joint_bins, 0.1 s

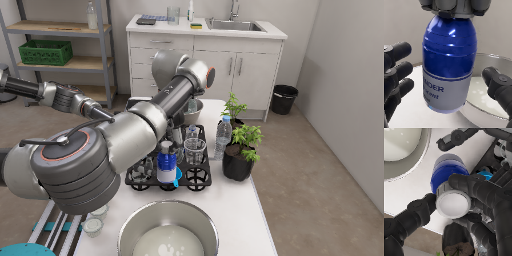R joints 109 51 -98 82 -78 98 116, 577 -325 287, 0 3 -100, -10 99 3, 29, tips 0 -19 144, 23 10 144, 0 28 146, -23 10 145. L joints 63 1 -81 72 -112 0 -96, 571 -305 212, 36 -93 0, -93 -36 0, 77, tips 0 48 145, 23 -47 147, 0 -47 147, -23 -47 147. Torso joints 568. Base. Camera 281 -874 741, 48 70 -53, 85 -53 6

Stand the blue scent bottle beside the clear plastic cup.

128 128 128 128 128 128 128 29 128 128 128 128 128 128 128 128 128 128 128 128 119 135 138 140 125 136 122 201 128 128 128 128 128 128 128 128 128 128 128 128 128 128 128 128
